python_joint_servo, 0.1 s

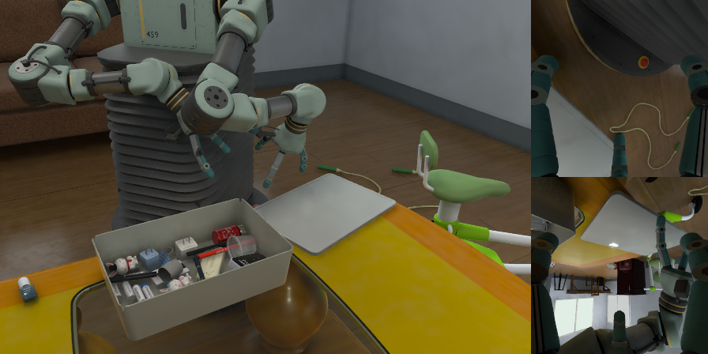R joints 65 2 -95 115 -148 60 126, 270 236 624, -8 72 -69, -90 25 36, 142, tips 0 -82 147, 71 41 147, -71 41 147. L joints 64 -2 127 140 -35 -109 -51, 93 308 515, -21 -36 -91, -45 -79 42, 142, tips 0 82 147, 71 -41 147, -71 -41 147. Torso joints 111. Camera 1197 599 1062, -85 -25 -46, -29 96 2
right.servo_j([1.131, 0.036, -1.665, 2.013, -2.575, 1.054, 2.196])
right.gripper.move(0.142)
right.move_thumb(0.000, -0.082, 0.147)
right.move_index(0.071, 0.041, 0.147)
right.move_middle(-0.071, 0.041, 0.147)
left.servo_j([1.122, -0.044, 2.225, 2.441, -0.603, -1.898, -0.896])
left.gripper.move(0.142)
left.move_thumb(0.000, 0.082, 0.147)
left.move_index(0.071, -0.041, 0.147)
left.move_middle(-0.071, -0.041, 0.147)
torso.move(0.111)

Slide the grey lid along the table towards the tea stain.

right.move_index(0.071, 0.041, 0.146)
left.servo_j([1.124, -0.046, 2.225, 2.437, -0.604, -1.895, -0.890])
left.move_index(0.071, -0.041, 0.146)
left.move_middle(-0.070, -0.041, 0.147)
